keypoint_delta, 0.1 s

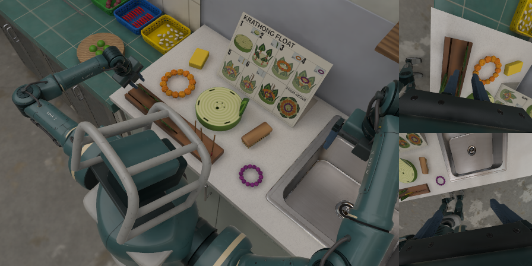R 327 652 321, 0 100 0, 75 0 -66, 110. L -249 1064 868, 23 94 24, 66 -34 67, 30. Base. Camera 2109, 0 86 51, 100 0 0

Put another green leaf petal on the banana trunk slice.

R500500500 L486505505500500501502500500 B500500500
